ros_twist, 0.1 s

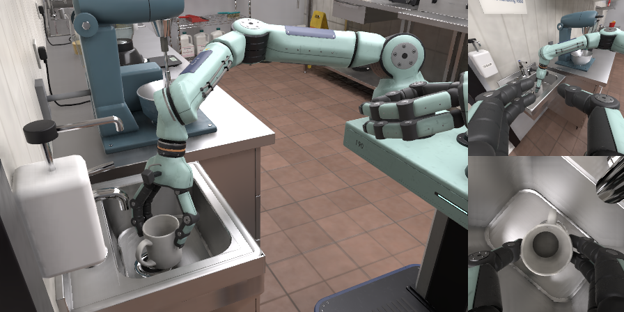R 770 -102 80, 26 19 -95, 60 -80 0, 69, tips 0 -46 176, 15 44 178, -15 46 178. L 451 156 404, 60 -73 -31, -77 -63 -1, 39, tips 0 32 176, 15 -30 178, -15 -30 178. Camera 884 611 653, -33 -81 -48, -92 39 -3

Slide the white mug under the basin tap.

right_twist: {linear: {x: -0.003, y: 0.002, z: -0.012}, angular: {x: 0.00, y: 0.00, z: 0.00}}
right_gripper: {position: 0.054}
right_thumb: {thumb_x: 0.000, thumb_y: -0.140, thumb_z: 0.040}
right_index: {index_x: 0.000, index_y: 0.110, index_z: 0.020}
right_middle: {middle_x: 0.000, middle_y: 0.120, middle_z: 0.020}
left_twist: {linear: {x: 0.000, y: 0.000, z: 0.000}, angular: {x: 0.00, y: 0.00, z: 0.00}}
left_gripper: {position: 0.039}
left_thumb: {thumb_x: 0.000, thumb_y: 0.000, thumb_z: 0.000}
left_index: {index_x: 0.000, index_y: 0.000, index_z: 0.000}
left_middle: {middle_x: 0.000, middle_y: 0.000, middle_z: 0.000}
